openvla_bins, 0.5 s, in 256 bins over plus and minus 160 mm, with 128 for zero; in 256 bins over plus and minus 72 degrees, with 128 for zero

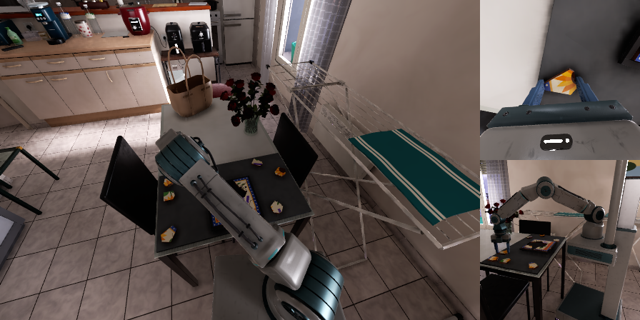R -258 75 898, 0 67 74, 60 59 -54, 63. Base. Camera 1490, 0 -68 -74

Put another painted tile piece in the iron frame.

128 119 117 128 128 127 138 128 128 128
